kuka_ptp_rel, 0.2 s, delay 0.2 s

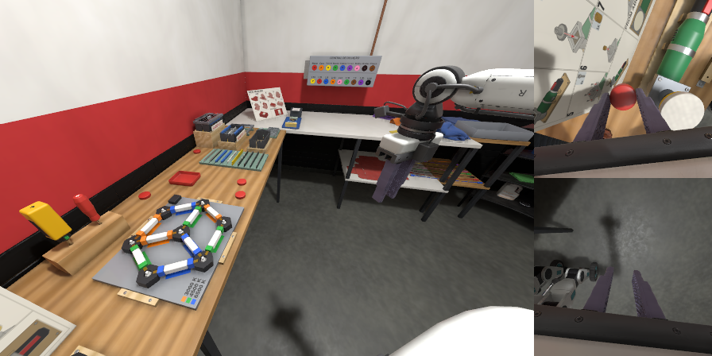R joints 12 112 -7 107 -68 89 17, 343 -480 242, 0 0 -100, -7 -100 0, 35. L joints 88 113 -77 119 -84 99 -3, 242 522 180, 0 1 -100, -17 -99 -1, 47. Torso joints 398. Base. Head -26 34. Camera 150 -39 545, 74 -36 -56, -43 -90 0

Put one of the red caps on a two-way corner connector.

L: PTP_REL {A1 -1.34, A2 -8.40, A3 0.91, A4 0.08, A5 -0.37, A6 -0.32, A7 8.42}
L: GRIP(37.7)
